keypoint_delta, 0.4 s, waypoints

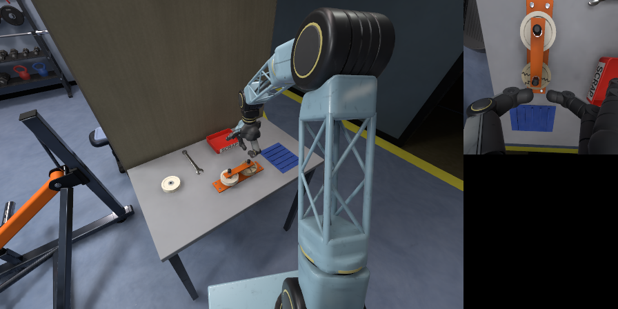R 75 651 709, 0 100 -1, -56 1 83, 22, tips 0 -25 157, 30 124 157, 0 20 159, -30 124 157. Camera 789, 0 69 73, 100 0 0

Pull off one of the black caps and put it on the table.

R511563492502500496496500504t500499501i500501500m500503501r500501500
